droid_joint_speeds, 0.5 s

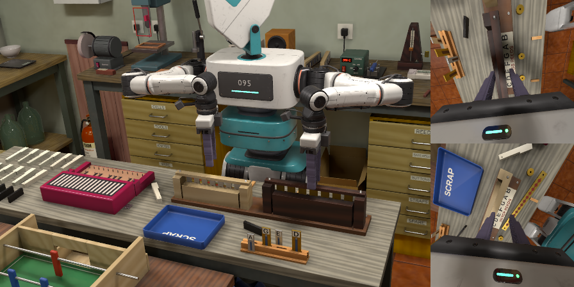R joints 100 18 -84 100 -78 98 -21, 398 -26 150, -1 -1 -100, -97 -24 2, 41. L joints 104 65 -93 109 -81 98 -44, 421 319 136, 0 0 -100, -100 -3 0, 41. Torso joints 309. Base. Camera 1779 690 906, -81 -41 -41, -42 91 -8

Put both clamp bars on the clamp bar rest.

[-0.13, -0.07, -0.14, -0.13, -0.17, -0.15, 0.34, 0.68, -0.05, 0.02, -0.02, 0.03, -0.05, -0.06, -0.03, 1.00, 0.000, 0.000, 0.000, 0.000]
